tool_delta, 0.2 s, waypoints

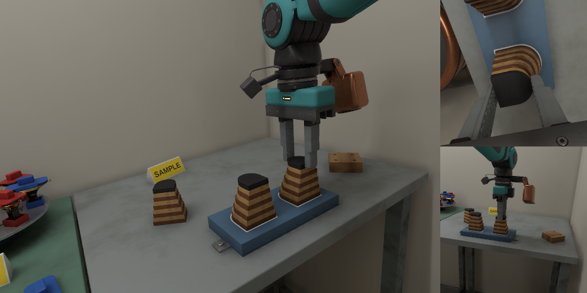R 123 163 446, 0 100 0, -53 0 85, 40. Camera 263, -3 28 96, 99 11 0

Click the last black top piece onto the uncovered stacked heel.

R500500500500500500489
